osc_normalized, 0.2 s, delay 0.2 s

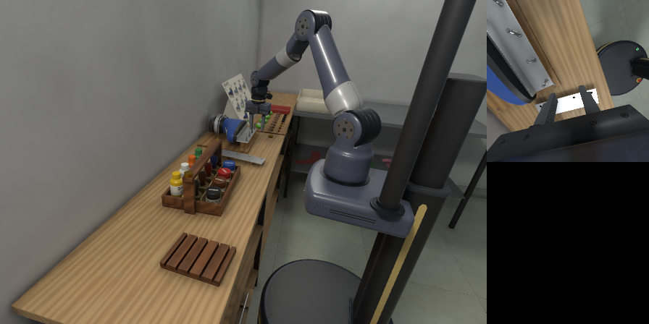R 472 -285 138, -1 1 -100, -100 4 1, 44. Base. Camera 121 884 564, 29 -84 -45, -93 -35 5

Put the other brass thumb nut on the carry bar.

[-0.027, -0.300, -0.036, -0.003, 0.012, 0.038, 0.20, 0.000, 0.000, 0.000]
